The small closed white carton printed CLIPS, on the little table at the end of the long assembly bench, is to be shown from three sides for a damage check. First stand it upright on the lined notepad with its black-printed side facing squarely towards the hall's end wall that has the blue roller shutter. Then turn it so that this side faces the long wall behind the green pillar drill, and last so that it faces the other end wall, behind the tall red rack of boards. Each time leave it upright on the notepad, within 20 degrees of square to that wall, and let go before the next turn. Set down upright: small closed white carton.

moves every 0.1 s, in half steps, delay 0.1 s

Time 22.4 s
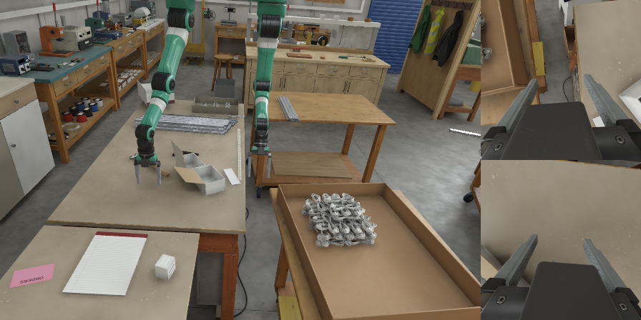C529 R411708551500600500400500500080e424604593 L537707576500588452400500500080e537617656

hold
R499502498496504500500 L499482487496500500500
R499506494489508500500 L500454470489500500500
R499508492480514500500 L500418444480500500500
R500504489472518501500 L500386419474500500500
R493490488465522504500 L500368398470500500500
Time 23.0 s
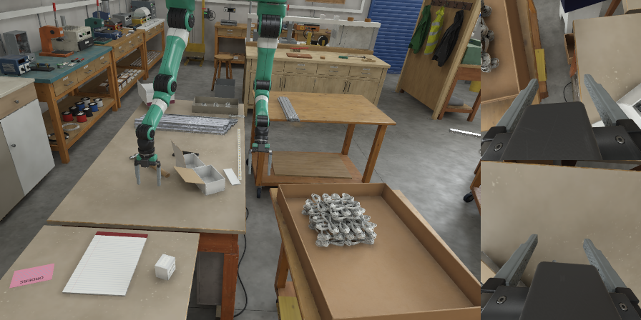C529 R411709550500600493400500505080e425607597 L537699570500584446400500500080e537617657

R486468488458526505500 L501362384470500500500
R470442487456530508500 L499366376470500500500
R455418487454534509500 L499372370470500500500
R436398488455538513500 L499378366472500501500
R419384493457540516500 L500384363474500500500
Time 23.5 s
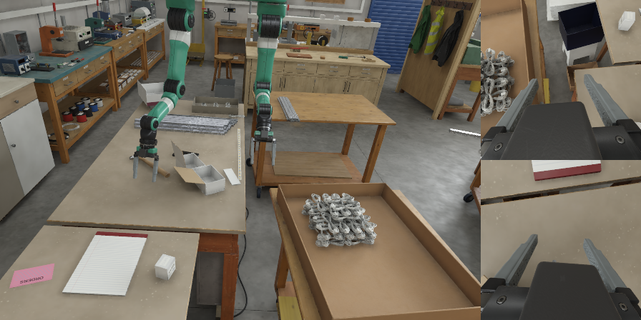C529 R406699547491593465403500526080e430617619 L537671545500571429400500500080e537618651

R399380497460544519500 L501386358474500500500
R383384502465546519500 L501390358476500499500
R371392503471548519500 L500392357478500500500
R362400502476548521500 L500392357480500500500
R357406500479548522500 L498394357483500501500
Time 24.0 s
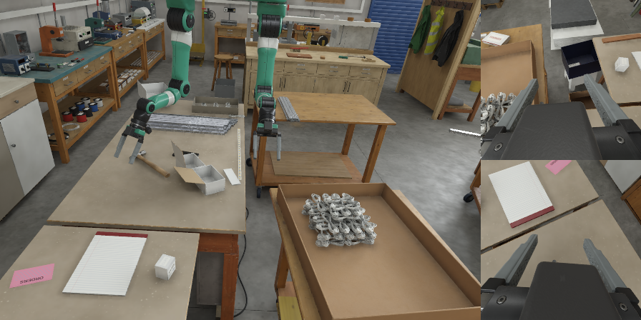C529 R384675547466579449417499555080e434619632 L537647515500557418400500500080e537619629

R354412499481546521500 L499394359485500500500
R351416498482544523500 L500392361487500501500
R350420499483544522500 L500390363489500500500
R350422499485544522500 L501388365
R350424501485542522500 L500386367495500498500
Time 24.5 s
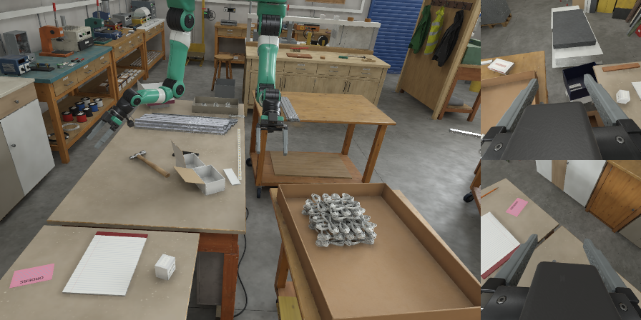C529 R356659547441566454436498577080e428618625 L537627488499550413400500500080e537610601

R351424503487540521500 L500382372496500500500
R354426505487538521500 L498378379
R371432507488534518500 L499384396
R394442506491528515500 L500400418
R429462506496518510500 L500432448
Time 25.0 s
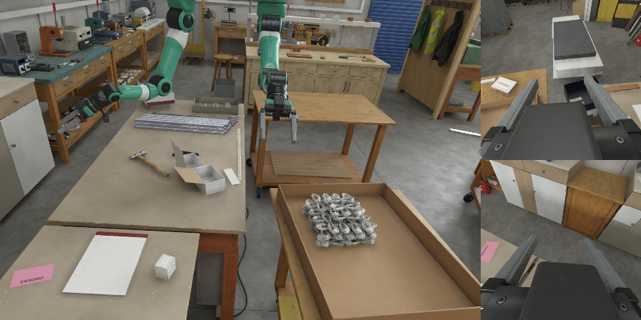C529 R324642548420551469463500593080e415612613 L536599460499547412400500501080e537588575

R462478503498510505500 L500464474
hold
hold
hold
B500500501
B500499506
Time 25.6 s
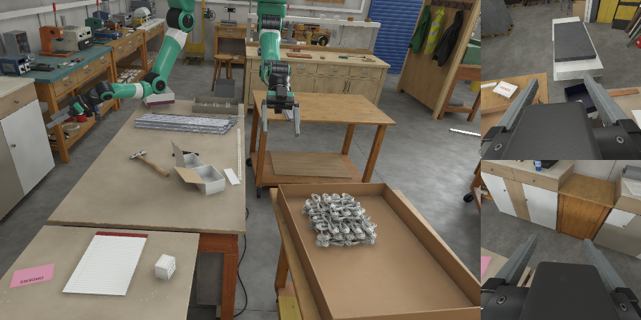C529 R317638549417548473469500595080e411609609 L536593455499547412400500500080e537577569

B499498514
B498497525
B497496535
B497494545
B497493553
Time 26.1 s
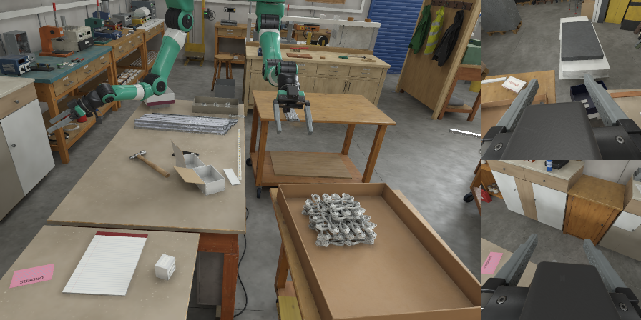C529 R323638536419548466462500592080e411609605 L549593460506547412400500492080e540577573

B496492561
B496492568
B495491574
B495490578
B495489582
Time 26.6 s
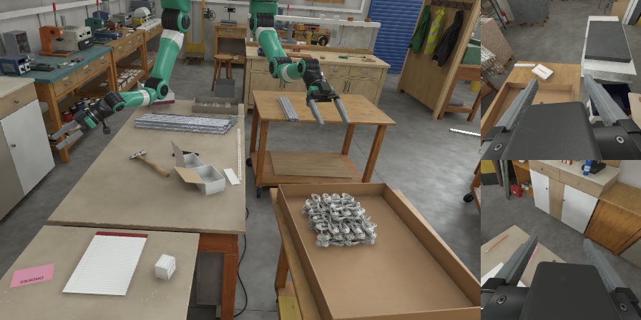C529 R344638506428548450443500582080e416609591 L581593479524547415404500472080e549577588

B495489584
B495489585
B495489585
B495489584
B495490581
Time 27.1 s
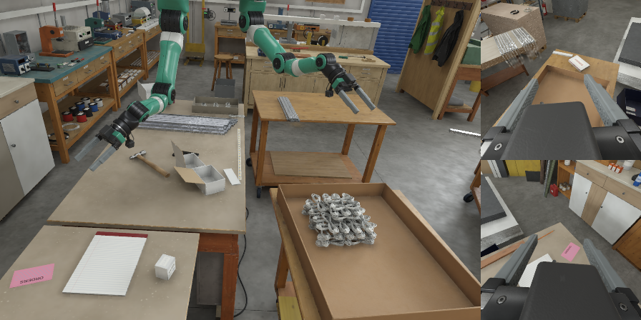C529 R383638472446548431422500562080e427609574 L618593516548547426417500445080e555577611

B495490576
B496491570
B496492564
B496493557
B497493550
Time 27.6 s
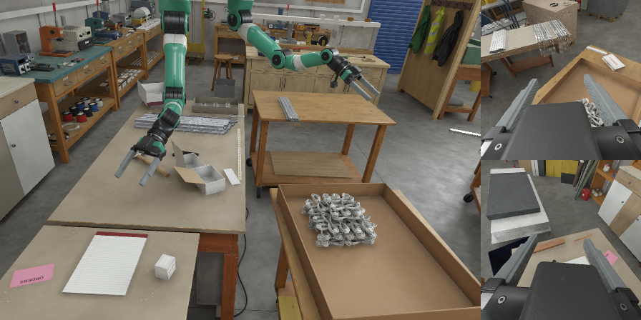C529 R429638451468548419407500537080e441609563 L642593560567547443436500423080e554577632

L500500500 B498494541
B498496531
B498498520
B499499510
hold
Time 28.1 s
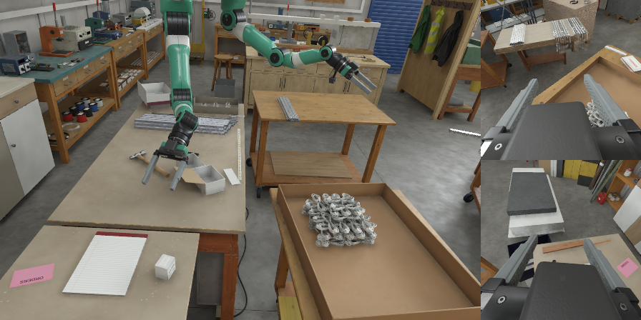C529 R449638447477548416403500526080e449609559 L647593580574547451445500417080e552577642

hold
hold
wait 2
R500502500 L500502500
R500508500e500508500 L500510500e500510500
R500518500e500518500 L500518500e500518500
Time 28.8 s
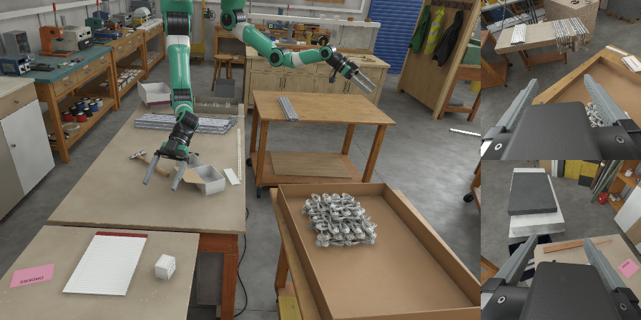C529 R449638447478548415403500526080e449609558 L647593580574547452445500416080e552577642

R500530500e500530500 L500530500e500530500
R500538500e500540500 L500538500e500540500
R500548500e500548500 L500548500e500548500
R500556500e500552500 L500556500e500554500
R500566500e500554500 L500564500e498558501
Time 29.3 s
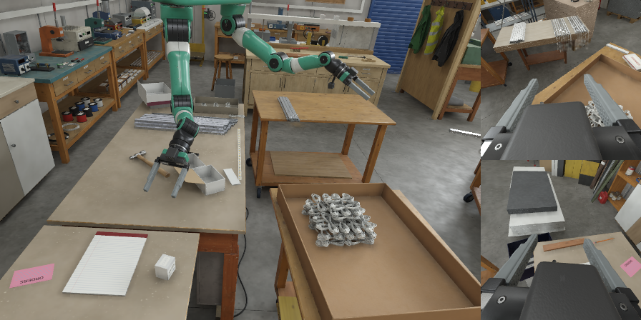C529 R449646447478548415403500525080e449615558 L647601580574547452445500416080e552583642

R500564500e500554500 L500564500e498558501
R500560500e500554500 L500560500e498556501
R500554500e500554500 L500554500e500554500
R500552500e500554500 L500552500e500554500
R500554500e500554500 L500552500e500554500
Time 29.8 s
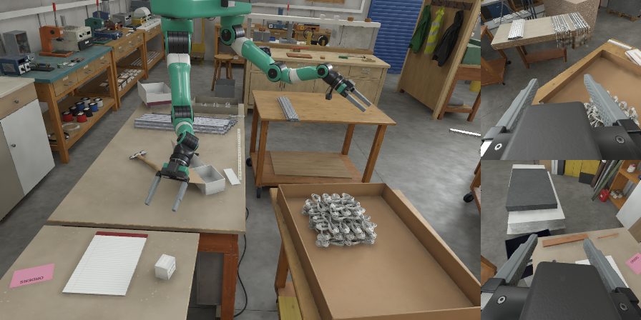C529 R449658447478548415403500525080e449627558 L647612580574547452445500416080e552595643

R500554500e500554500 L500554500e500554500
R500552500e500554500 L500552500e500552500
R500554500e500554500 L500554500e500554500
R500552500e500554500 L500552500e500554500
R500556500e500554500 L500554500e500554500
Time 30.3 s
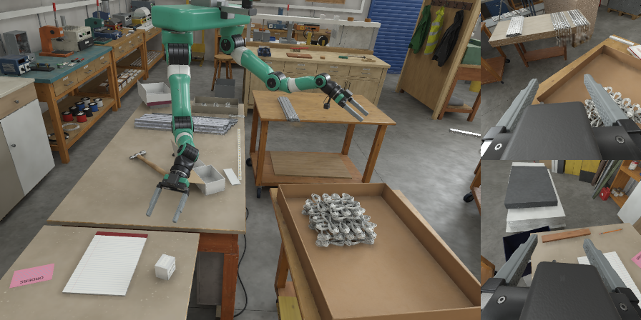C529 R449670447478548415403500525080e449638558 L647625580574547452445500416080e552607643

R500552500e500554500 L500554500e500552500
R500552500e500552500 L500552500e500552500
R500550500e500552500 L500550500e500552500
R500552500e500552500 L500552500e500552500
R500552500e500552500 L500552500e500552500
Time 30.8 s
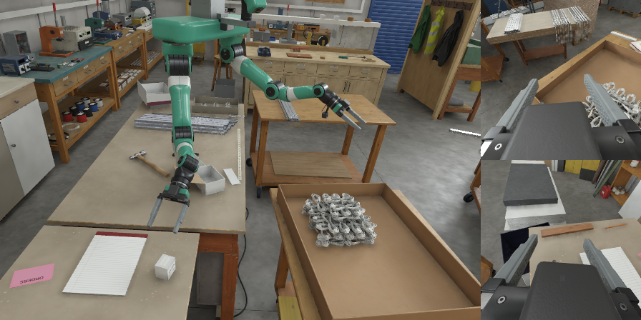C529 R449681447478548415403500525080e449650558 L647636580574547452445500416080e552618643

R500552500e500552500 L500554500e500552500
R500550500e500552500 L500550500e500552500
R500552500e500552500 L500552500e500552500
R500552500e500552500 L500550500e500552500
R500552500e500552500 L500550500e500552500
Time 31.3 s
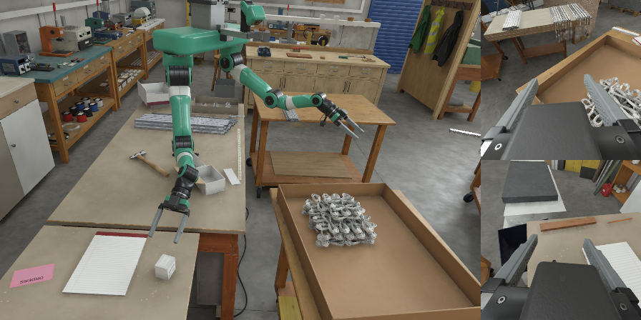C529 R449691447478548415403500525080e449661558 L647646580574547452445500416080e552629643

R500552500e500552500 L500552500e500552500
R500552500e500552500 L500552500e500552500
R500552500e500552500 L500552500e500552500
R500552500e500552500 L500552500e500552500
R500550500e500552500 L500552500e500552500
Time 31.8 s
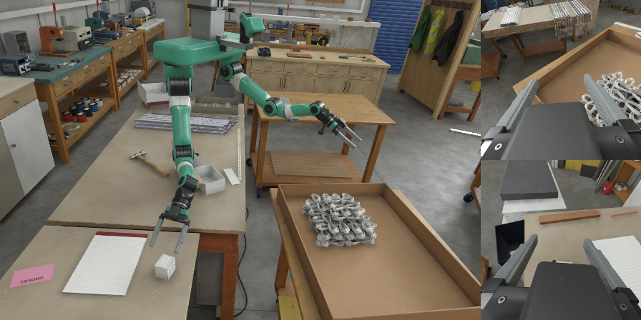C529 R449702447478548415403500525080e449672558 L647657580574547452445500416080e552640643

R500548500e500552500 L500550500e500550500
R500544500e500552500 L500544500e502548499
R500538500e500550500 L500536500e502544499
R500528500e500538500 L500526500e502534499
R500516500e500522500 L500516500
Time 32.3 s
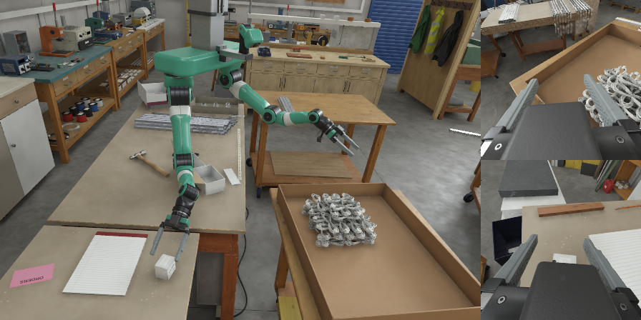C529 R449713447478548415403500526080e449683558 L647668580574547452445500416080e552651643

hold
hold
hold
R493514514504502498500
R485530526510506498500
R482560525517506495500
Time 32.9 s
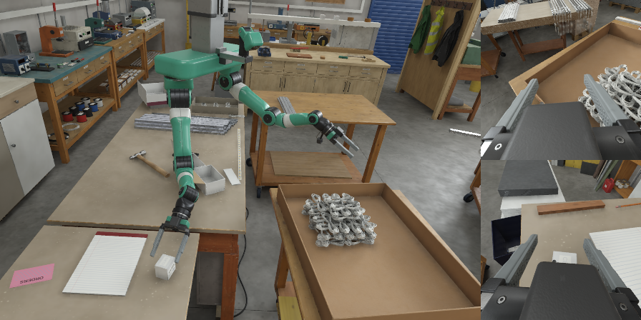C529 R449715448477549416403500526080e449686559 L647669580574547452445500416080e552653642

R488582514522504495487
R494592501524502494500
R497588497524500494500
R497568497517500495500
R499546498513500495500
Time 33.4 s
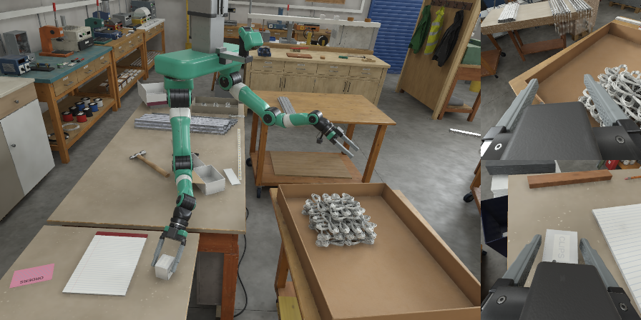C529 R447732450478562425404499528067e449684556 L647669580574547452445500416080e552653642

R500524500
hold
hold
R500500500500500500481
R500500500
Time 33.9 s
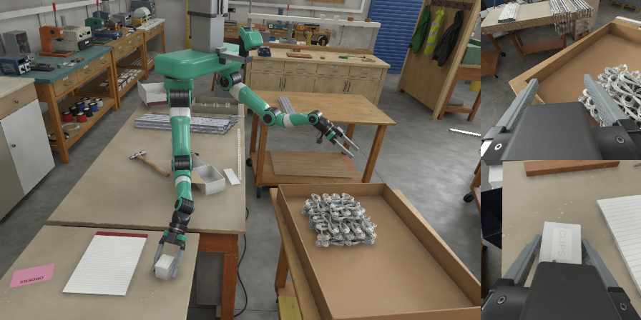C529 R447736450479566428404500528067e449682553 L647669580574547452445500416080e552653642

hold
hold
R500498500
R500486500496500502500
R499470498491500504500
R499448498484500504500
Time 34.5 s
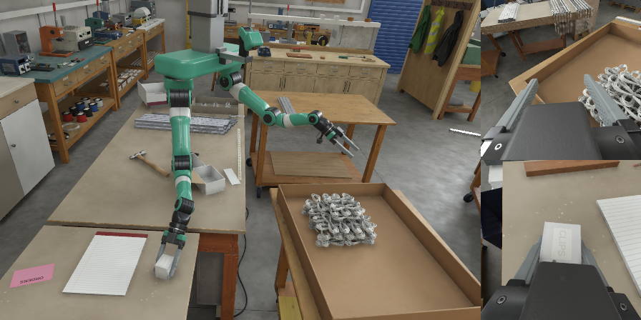C529 R447736450479566428404500528050e449682553 L647669580574547452445500416080e552653642

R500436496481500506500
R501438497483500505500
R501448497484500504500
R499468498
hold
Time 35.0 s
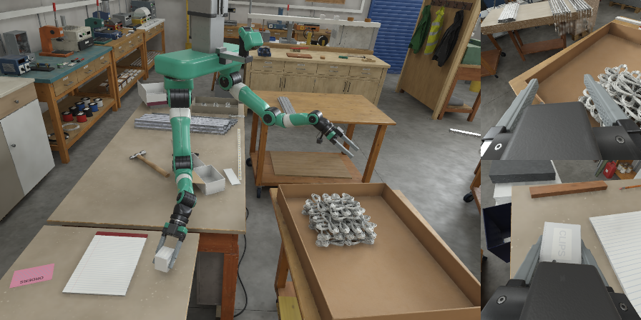C529 R447725449477557421404500528050e449685558 L647669580574547452445500416080e552653642

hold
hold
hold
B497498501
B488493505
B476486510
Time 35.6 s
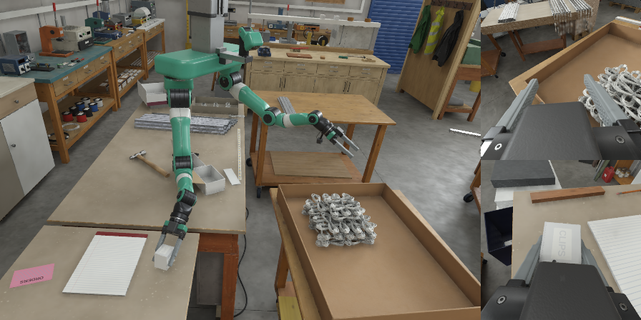C529 R446722449476554419404500528050e448686558 L647669580574547452445500416080e551653642

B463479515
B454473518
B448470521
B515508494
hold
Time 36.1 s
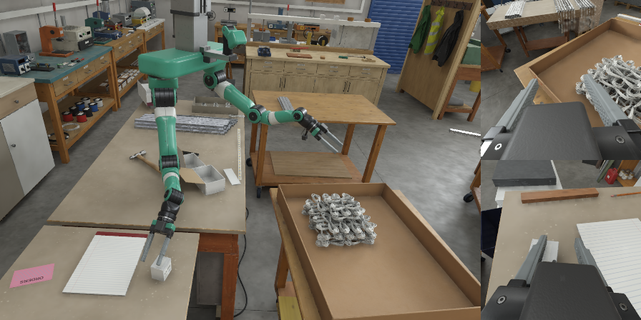C529 R435722449480554418403500523048e431686558 L628669591576547456450500413080e529653648

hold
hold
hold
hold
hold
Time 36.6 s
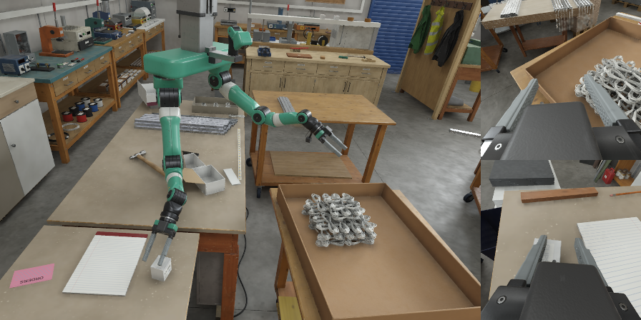C529 R438722449478554419403499526048e439686558 L635671586574548454447499415080e540654645

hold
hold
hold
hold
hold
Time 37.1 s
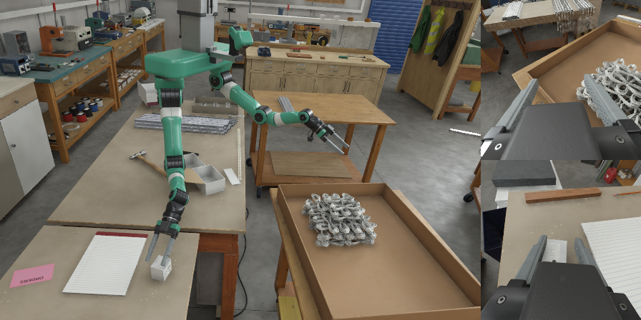C529 R440722449479554419403500526048e439686558 L638669586575547454448500415080e540653645

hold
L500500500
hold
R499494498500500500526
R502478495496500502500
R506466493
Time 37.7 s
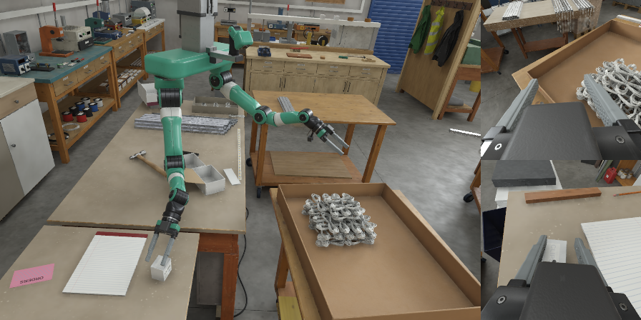C529 R440722449479554419403500526048e439686558 L637669586575547454448500415080e540653645

R513462495
R519472498
R519498505502500499500
R515518509504500498500
R508522508
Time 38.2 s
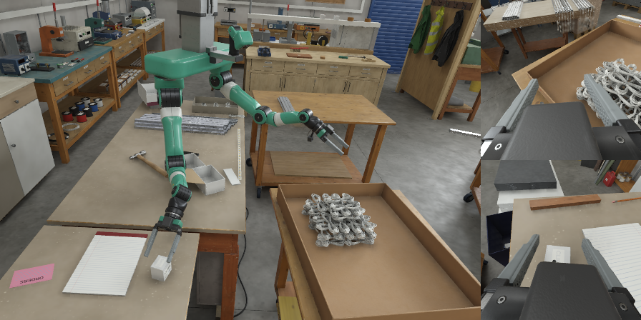C529 R443717448478553418403500526074e441685558 L637669586575547454448500415080e540653645

hold
R501504502502500499500
R500500500
hold
hold
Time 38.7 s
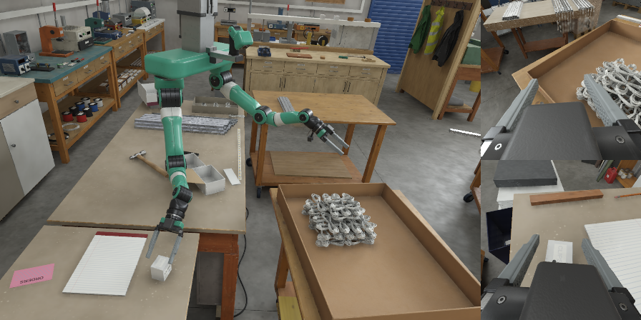C529 R444719449479555419403500526074e441685558 L637669586575547454448500415080e540653645

R499518498508500499500
R499540498518500497493
R498566496527500493500
R498584496535500491500
R499578498533500490500
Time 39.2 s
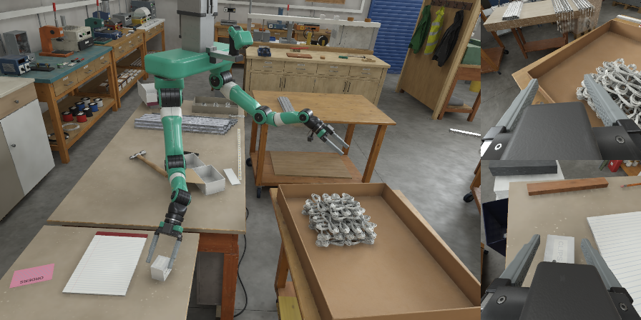C529 R444726449480563425403500526067e441683555 L637669586575547454448500415080e540653645

R499558498525500493500
R500532500516500496500
hold
hold
R500500500500500500481
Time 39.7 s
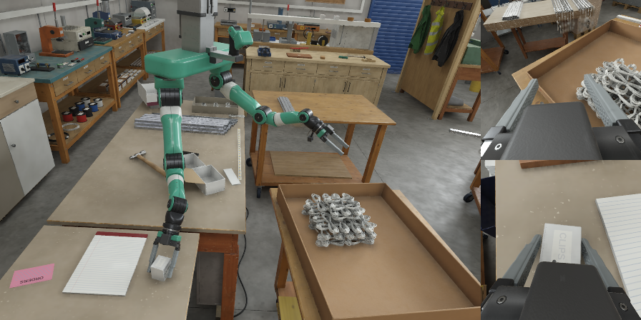C529 R443736448482574435403500526067e441677546 L637669586575547454448500415080e540654645

R500500500500500500500
hold
hold
hold
R500488500496500502500
R499472498488500503500
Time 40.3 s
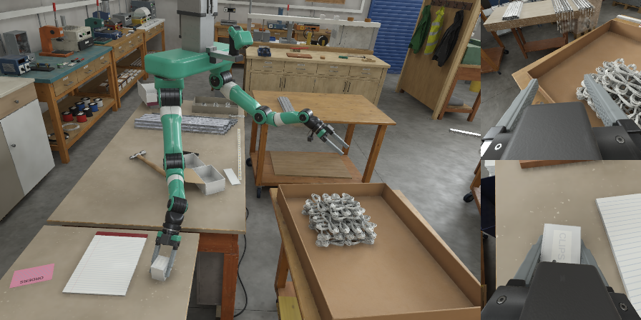C529 R443736449482574435403500526050e441677546 L637669586575547454448500415080e540653645

R500450496478500505500
R498436494473500507500
R499434494473500507500
R498442496476500506500
R499462498484500504500
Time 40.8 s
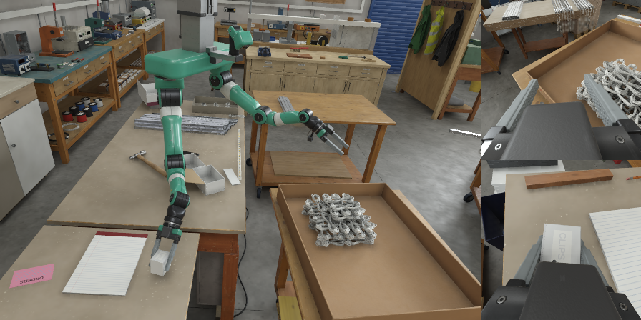C529 R443728448480566427403500526050e441682552 L637669586575547454448500415080e540653645

hold
R499494498496500502500
hold
hold
R500500500
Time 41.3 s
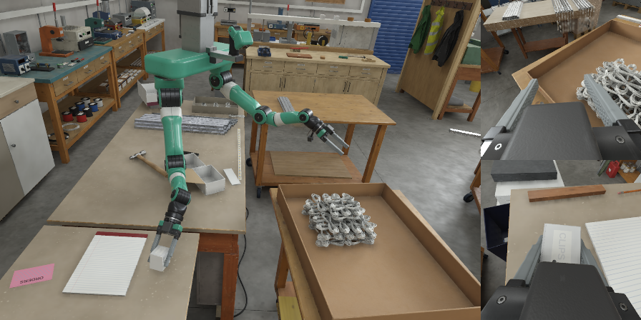C529 R443722447479558422403500526050e441683555 L637669586575547454448500415080e540653645

B498499501
B490495507
B478489517
B464483528
B453477535
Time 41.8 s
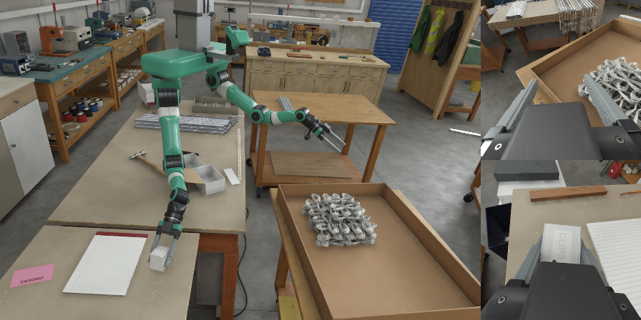C529 R443722448481558421403500523050e438683555 L633669592577547456450500413080e536653647

B446473540
B443471543
B445472542
B450474538
B458479532
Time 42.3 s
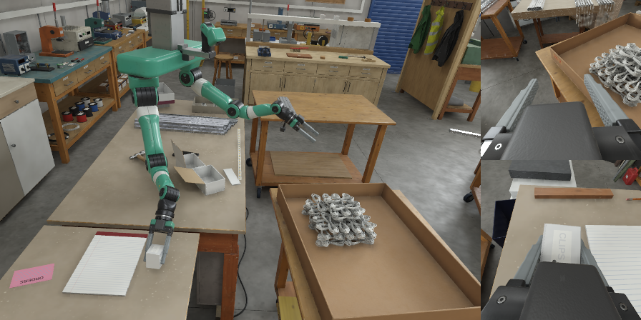C529 R439722449493558419400500509050e420683555 L606669620582547467463500407080e504653660

B469485523
B483492513
hold
hold
hold
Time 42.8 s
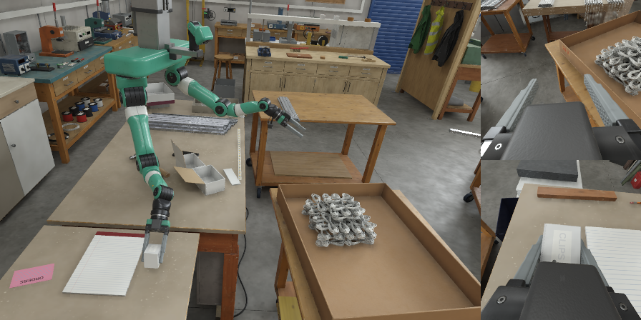C529 R438722449498558419400500503050e411683553 L595669629584547472469500405080e486654665

hold
hold
hold
R503498477492500501500
R506498452481500502500
R507494425470494500500
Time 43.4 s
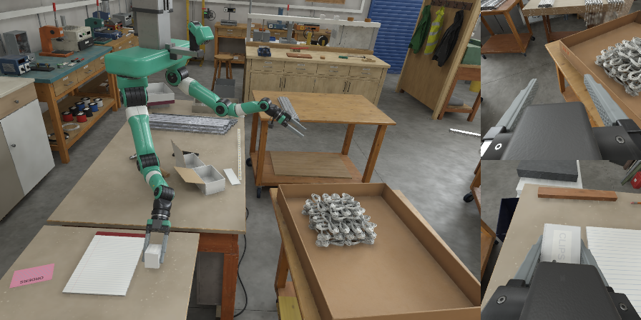C529 R438722449497558418400500503050e412683553 L595669629584547472469500405080e487653664

R506490413465486500500
R502488417467476499500
R499490431473468498500
R497496451483464496500
R492498466490464496500
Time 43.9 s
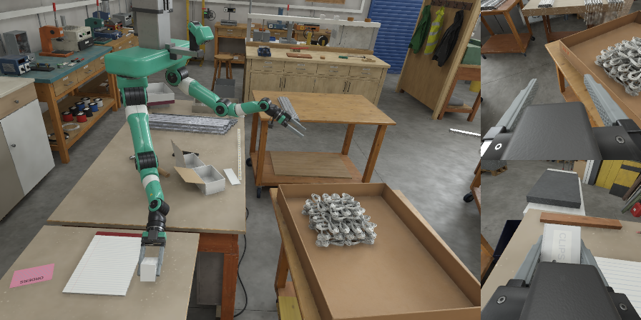C529 R439720432507538408400499493050e412675542 L595669629584547472469500405080e487654664

R489500479495466498500
R486498487497466499500e460484473
R482500494501464502500e458488477
R479504502505462502500e452490479
R471510514512456508500
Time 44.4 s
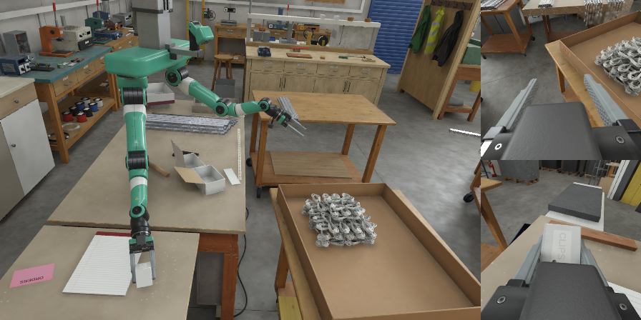C529 R437719428530532410405500468050e405671536 L595669629584547472469500405080e487653664

R466508523515450511500
R457508538522446517500
R449508550526444519500
R441506566528442525500
R436504579526442526500
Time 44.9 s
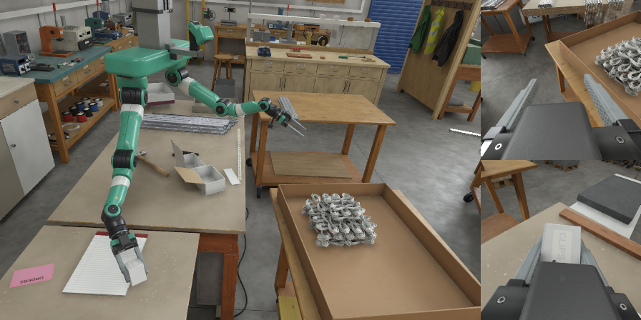C529 R429721433556546431423499436050e393668532 L595669629584547472469500405080e487653664

R430502595523440527500
R425504610520440526500
R422506622514440522500
R422510633510440518500
R426516638505442513500
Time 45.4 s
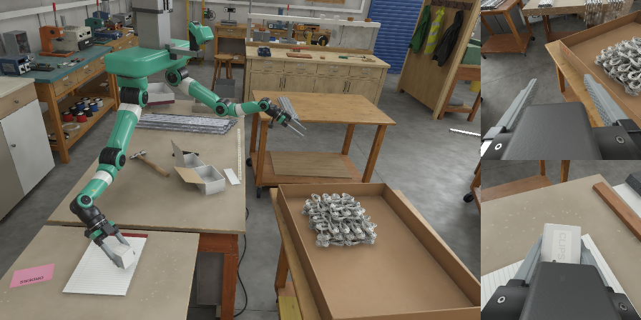C529 R414722453567567467456500410050e381667531 L595669629584547472469500405080e487653664

R432526637504444509500
R442542625501450506500
R455554604500458504500
R473552568500470504500
R489540535500480504500
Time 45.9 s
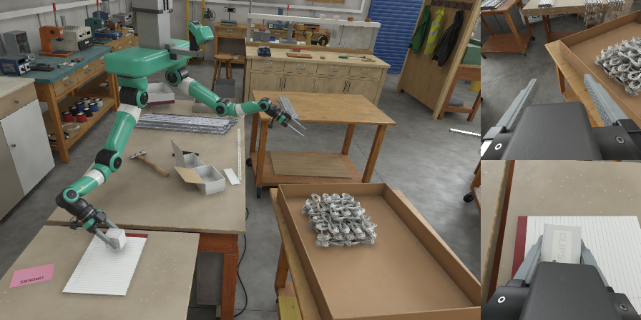C529 R400729480568573494492500400050e374674539 L595669629584547472469500405080e487653664

hold
R501508502
hold
hold
R500502500500500500524
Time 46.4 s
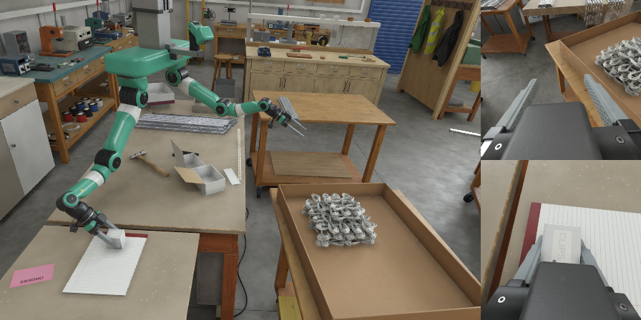C529 R398734485567574500500500400050e374674539 L595669629584547472469500405080e487653664

hold
hold
hold
R500496500
R496482500499504498500
